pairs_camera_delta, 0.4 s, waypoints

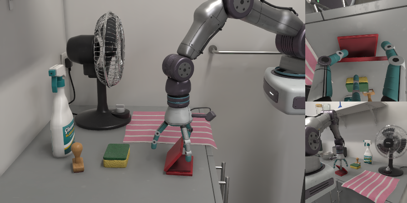R 73 128 1052, 3 94 33, -66 27 -70, 94, tips 0 -27 123, 56 32 124, -61 35 122. Camera 504, 0 -95 -31

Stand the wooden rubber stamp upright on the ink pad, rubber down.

position x=-11 y=-5 z=+1 rotation rx=-0.7 ry=-0.4 rz=+1.2 grip=-1 thumb thumb_x=+0 thumb_y=-1 thumb_z=-1 index index_x=+0 index_y=+0 index_z=+0 middle middle_x=+0 middle_y=+0 middle_z=+0
